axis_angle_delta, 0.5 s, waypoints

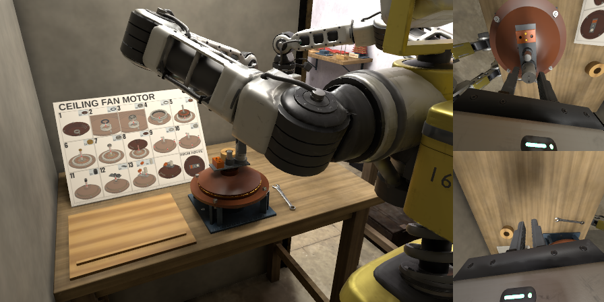R 581 -150 199, 1 0 -100, -99 -10 -1, 14. L 439 83 180, 0 0 -100, 93 -38 0, 38. Base. Camera -254 493 542, 80 -42 -42, -47 -88 -1

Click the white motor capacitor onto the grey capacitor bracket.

right position: 0.0 0.0 0.0
left position: 0.1 0.3 3.3; rotation: 0.91 -0.33 0.26 0.1; gripper: 4.1
base: 0.0 0.0 0.0
